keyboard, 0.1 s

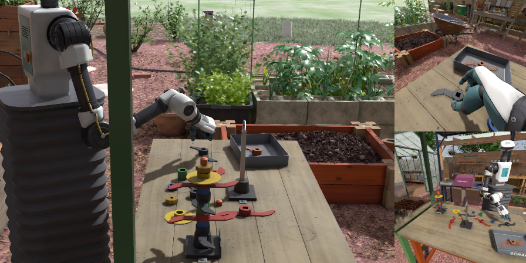R 25 716 2128, -14 87 48, 95 -1 31, 30, tips 15 15 124, 15 78 125, 7 43 74, -10 40 66, -21 39 60. Base. Camera 788, 0 31 95, 100 -1 0

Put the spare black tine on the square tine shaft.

> f1
